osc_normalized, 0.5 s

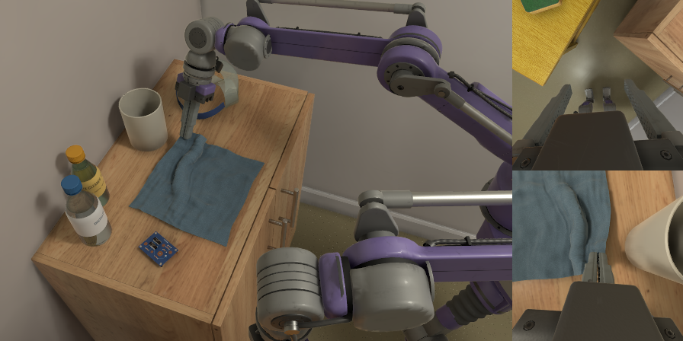R 536 -629 855, 35 20 -91, 54 -84 2, 2. L 565 -46 975, 0 0 -100, 0 -100 0, 80. Camera 680 132 1686, -24 -56 -79, -92 38 1

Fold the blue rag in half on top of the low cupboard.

[-0.175, 0.246, 0.326, -0.095, -0.068, 0.115, 1.00, 0.000, 0.000, 0.000, 0.000, 0.000, 0.000, -1.00]
